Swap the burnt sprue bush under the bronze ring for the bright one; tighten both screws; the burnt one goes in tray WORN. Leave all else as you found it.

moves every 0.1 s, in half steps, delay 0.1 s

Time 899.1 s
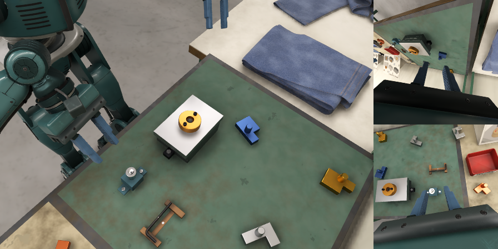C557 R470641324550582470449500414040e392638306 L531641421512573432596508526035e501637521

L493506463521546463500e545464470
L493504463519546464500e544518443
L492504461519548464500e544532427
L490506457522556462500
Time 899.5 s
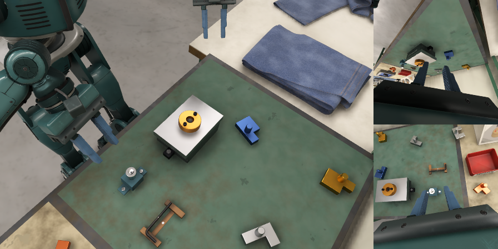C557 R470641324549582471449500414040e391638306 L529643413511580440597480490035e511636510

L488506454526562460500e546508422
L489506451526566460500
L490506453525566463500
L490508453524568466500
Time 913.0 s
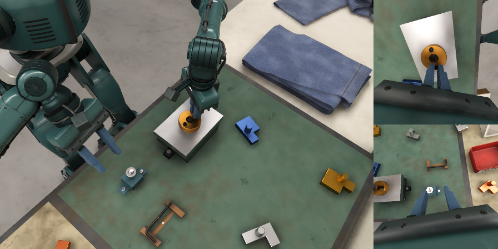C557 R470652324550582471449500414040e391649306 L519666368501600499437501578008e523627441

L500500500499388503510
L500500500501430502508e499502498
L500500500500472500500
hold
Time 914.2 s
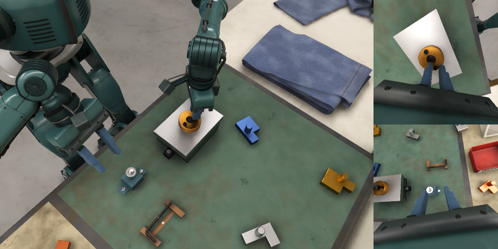C557 R470652324550582471449500414040e391650306 L518666368500600499503501600016e524626441

L500500500500620500500e501492502
L500500500500622500500
L500500500499622498500
L500502500499622498500
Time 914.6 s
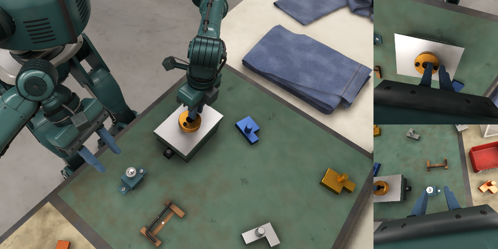C557 R470652324550582471449500414040e391649306 L518666368500600499586500550016e524625442

L500500500502620499500e500494500
L500500500502620499500
L500500500500620500500
L500500500500620500500
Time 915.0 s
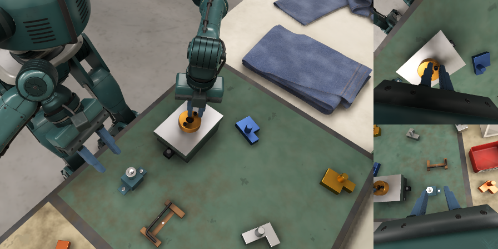C557 R469652324550582471449500414040e391649306 L518666368500600499597500475016e524625442

L500500500499622498500e501494502
L500500500501622497500
L500500500501620497500
L500500500500620500500
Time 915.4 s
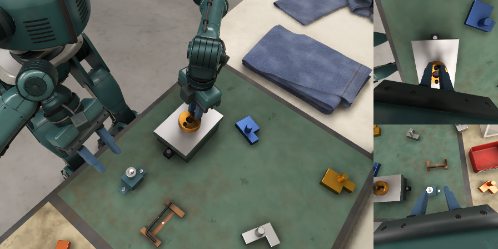C557 R470652324550582471449500414040e391649306 L518666368501600499540499409016e524624442

L500500500500620500500e501494502
L502500499500622500500
L500498500500622500500
L500500500499622498500
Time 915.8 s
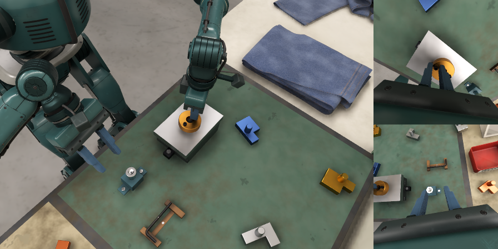C557 R469652324550582471449500414040e391650306 L518666368500600499453499412016e524624442

L500500500499620498500e501494502
L500500500502620499500
L500500500502614499483
L500502500500572500500
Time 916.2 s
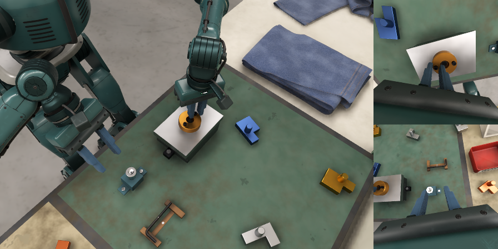C557 R470652324550582471449500414040e391649306 L518666368500600500402500479013e524623442

L500500500
hold
L500500500500500500500
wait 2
L500500500500450500500
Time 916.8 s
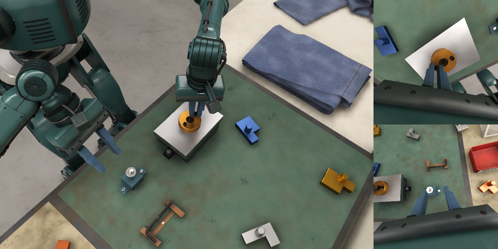C557 R470652324550582471449500414040e391649306 L518666368500600499401500487009e524623442

L500500500500400500500e501496502
L500500500498380501500
L500500500498378501500
L500500500500380500500
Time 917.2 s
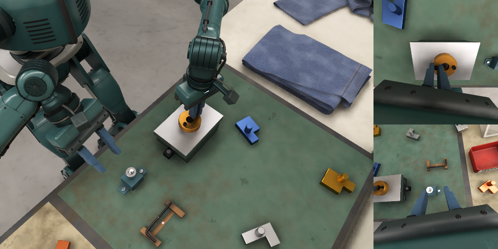C557 R469652324550582471449500414040e391650306 L518666368500600499447499415009e524623442

L500500500501378502500e500498500
L500500500501378502500
L500500500500378500500
L500500500500380500500
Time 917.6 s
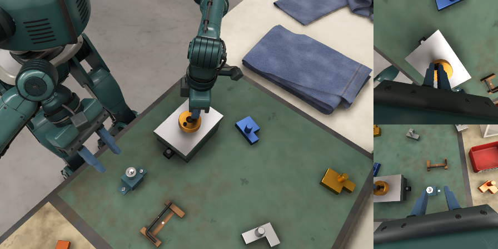C557 R470652324550582471449500414040e391650306 L518666368500600499523499403009e524624442

L500500500500380500500
L501500502498380501500e501500502
L501500502498378501500
L501500502501378502500
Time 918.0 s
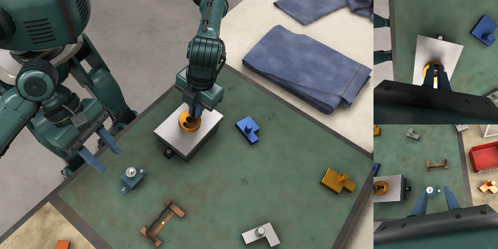C557 R470652324550582471449500414040e391649306 L518666368501600498590499457009e524624442

L501500502501378502500e500498500
L501500502501378502500
L500500500500380500500
L500500500500378500500
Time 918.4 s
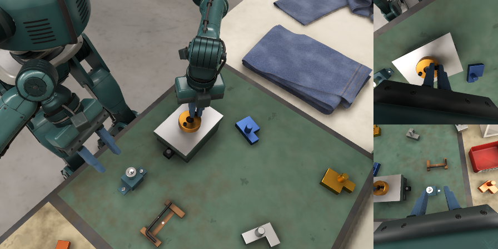C557 R469652324550582471449500414040e391650306 L518666368501600499590500543009e524625441

L498500501498378501500
L498500501498380501500e500504500
L498500501499378503500
L498500501499378503500
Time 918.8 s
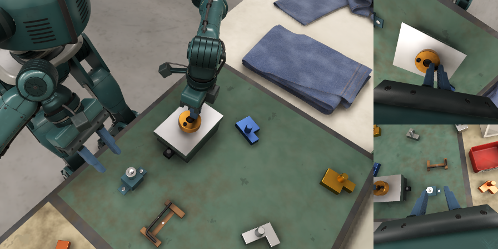C557 R470652324550582471449500414040e391649306 L519666368501600499522501598009e524626441

L498500501499378503500e501500502
L500500500500380500500
L500500500500380500500
L500500500498380501500
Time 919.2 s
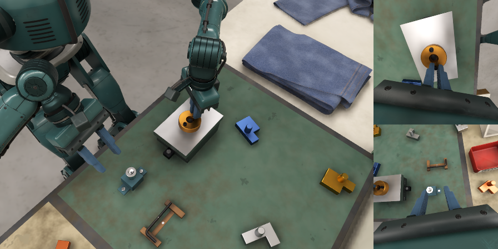C557 R469652324550582471449500414040e391650306 L519666368501600499437501578009e524627441

L500500500498386501510
L500500500500428500508
L500502500500474500500
hold
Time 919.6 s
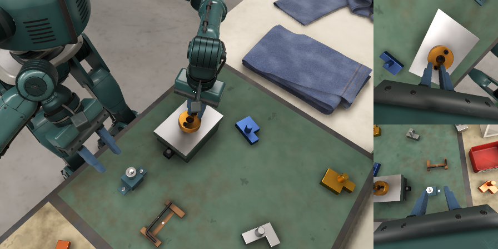C557 R470652324550582471449500414040e391650306 L518666368501600499406501534017e523628441

L500500500500508500500
L500498500500550500500e502488503
L500500500500596500500
L500500500500616500500
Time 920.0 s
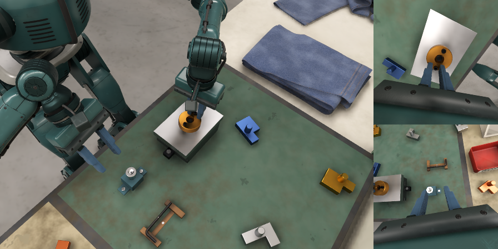C557 R469652324550582471449500414040e391650306 L518666368500600499431501573017e524627441

L500500500502620499500
L500500500502622499500
L500500500500622500500e501494502
L500500500500622500500
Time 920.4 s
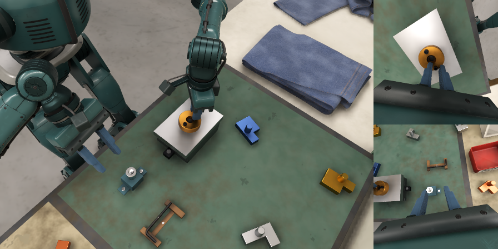C557 R470652324550582471449500414040e391650306 L518666368500600499503501600017e524626441

L500500500499620498500
L500500500499622498500e501494502
L500500500502622499500
L500500500502620499500
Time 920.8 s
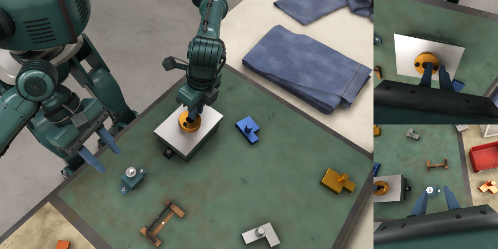C557 R470652325550582471449500414040e391649306 L519666368501600499580500560017e524625442

L500500500500620500500
L500500500500620500500e502490503
L500500500500620500500
L500500500501622497500
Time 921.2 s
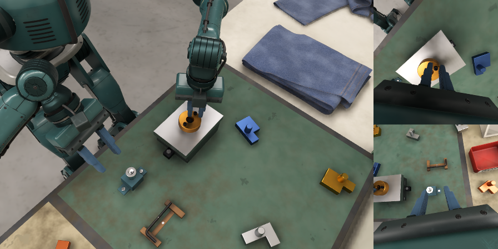C557 R469652324550582471449500414040e392650306 L518666368500600499597500475017e524624442

L500500500499622498500
L500500500500622500500
L500500500502622499500e500490500
L500500500501620497500
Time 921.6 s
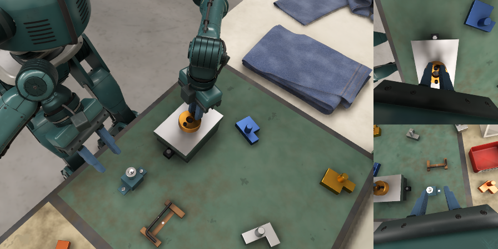C557 R470652324550582471449500414040e392650306 L518666368500600499530499405017e524624442

L500500500499620498500
L500502500500622500500
L500500500500622500500
L500500500500620500500
